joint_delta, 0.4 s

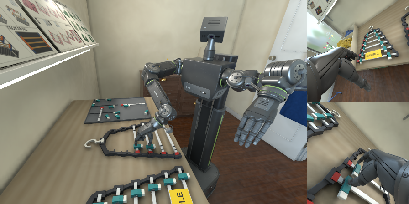R joints 93 -4 -118 77 56 -81 118, 572 50 44, 12 -6 -99, 89 -44 13, 36, tips 13 6 105, 12 72 106, 5 36 62, -8 34 56, -18 33 50. L joints 27 103 -12 119 91 -65 28, 437 401 270, 0 0 -100, -100 0 0, 81, tips 13 10 103, 18 -89 104, 3 -90 105, -11 -90 102, -24 -88 86. Torso joints 690. Base. Camera 874 490 523, -57 -70 -42, -78 62 4

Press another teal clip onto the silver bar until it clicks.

R473496499477479507498499t500500500i500500500m500500500r500500500l499500499 L481489521493494491499500 B500500500
